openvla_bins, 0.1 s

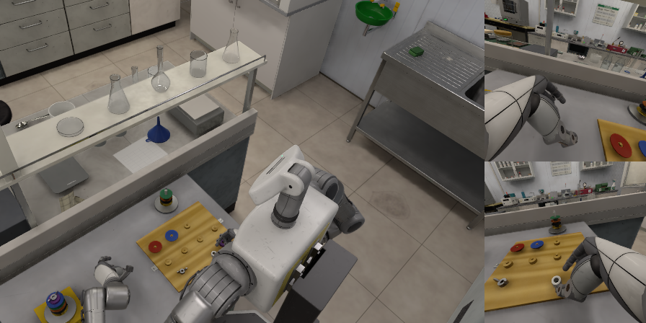R -92 361 1667, -71 62 34, -36 -73 58, 18, tips 15 26 134, 16 74 135, 7 47 80, -11 44 72. L -464 380 1506, 16 -1 99, 92 35 -15, 45, tips 12 -9 134, 16 -93 136, 7 -47 81, -11 -43 72. Camera 1523, 13 -66 -74

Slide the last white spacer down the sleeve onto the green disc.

125 131 130 128 128 128 44 128 128 128 128 128 128 128 128 128 128 128 128 128 128 128 128 128 128 109 128 128 128 128 128 128 128 128 128 128 128 128
